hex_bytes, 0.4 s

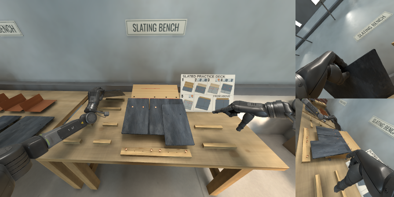R 371 350 329, -23 95 21, -70 -31 64, 72, tips 15 -12 123, 15 106 124, 6 44 75, -10 40 66, -22 38 60. L -328 358 622, 3 20 98, -2 98 -20, 1, tips 16 -33 123, 21 -50 125, 6 -47 124, -12 -48 119, -27 -49 110. Base. Head 3 28. Camera 1330, 0 56 83, 100 1 0

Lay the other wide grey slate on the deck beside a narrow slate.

8097FF7FA8008008004198008008008008008008008008008008008008008008008C762941888D829824FFF8027F57F0800800800800800800800800800800800800800800800800800
